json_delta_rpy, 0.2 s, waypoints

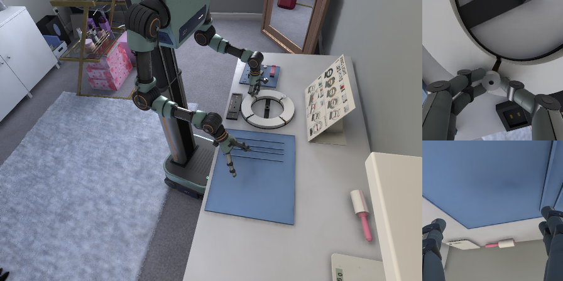R 470 -290 137, 55 0 -83, 0 100 0, 126, tips 0 -75 146, 12 74 147, -12 74 147. L 321 263 45, 0 0 -100, -18 -98 0, 16, tips 0 17 145, 12 -17 147, -12 -15 146. Base. Camera 736 -923 1121, -35 54 -77, 89 46 -8

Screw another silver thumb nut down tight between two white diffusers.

{"right": {"position": {"x": 0.0, "y": 0.2, "z": 0.0}, "rotation": {"roll": 0.4, "pitch": 0.1, "yaw": -0.1}, "thumb": {"thumb_x": 0.0, "thumb_y": 0.1, "thumb_z": 0.0}, "index": {"index_x": 0.0, "index_y": -0.1, "index_z": 0.0}, "middle": {"middle_x": 0.0, "middle_y": -0.1, "middle_z": 0.0}}, "left": {"position": {"x": -0.1, "y": -0.1, "z": 0.1}, "rotation": {"roll": 0.1, "pitch": 0.2, "yaw": -53.9}, "grip": 0.01, "thumb": {"thumb_x": 0.0, "thumb_y": -11.8, "thumb_z": -4.8}, "index": {"index_x": 0.0, "index_y": 10.3, "index_z": -3.5}, "middle": {"middle_x": 0.0, "middle_y": 7.2, "middle_z": -2.5}}, "base": {"forward": -0.4, "left": 0.1, "turn_left": 0.1}}
